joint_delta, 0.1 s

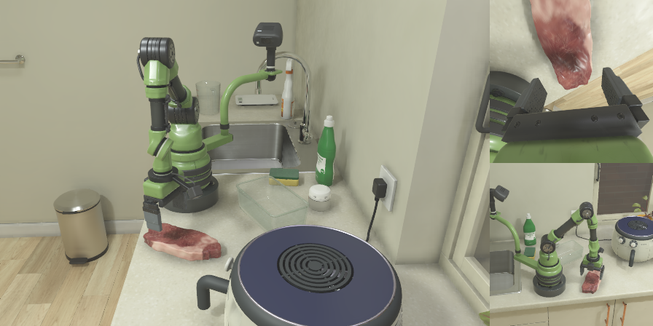R joints 53 39 135 0 7 -73, 135 -181 85, 0 1 -100, 28 -96 -1, 94. Camera 832 -670 611, -61 67 -42, 74 67 0

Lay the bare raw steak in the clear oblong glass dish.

R492586482525421523500
